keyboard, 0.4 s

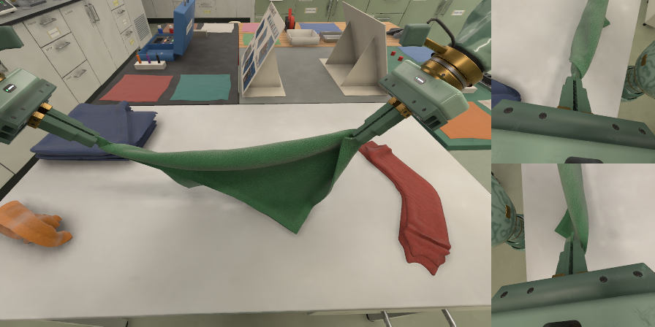R 215 235 283, -57 82 -6, -10 0 99, 3. L -281 233 273, 63 77 11, 17 0 -99, 3. Base. Head 0 48. Camera 1270, 0 74 67, 100 0 0

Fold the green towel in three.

R> a2 f32 w35 x3 L> d1 f32 w35 x3
